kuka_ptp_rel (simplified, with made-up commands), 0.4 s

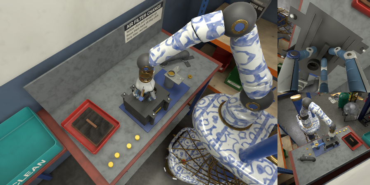R joints -11 31 22 106 -16 47 41, 451 213 965, -2 -1 -100, 100 0 -2, 33, tips 0 -30 146, 19 12 146, -17 11 145. Torso joints 588. Base. Camera 161 575 1725, 36 -39 -85, -73 -69 1

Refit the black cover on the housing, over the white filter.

PTP_REL {A1 0.09, A2 -0.30, A3 0.11, A4 -0.10, A5 0.17, A6 0.38, A7 -0.13}
GRIP(39.4)
SET_thumb({thumb_x 0.0, thumb_y 2.7, thumb_z 0.0})
SET_index({index_x -1.6, index_y -1.1, index_z 0.6})
SET_middle({middle_x -2.1, middle_y 0.5, middle_z 0.8})
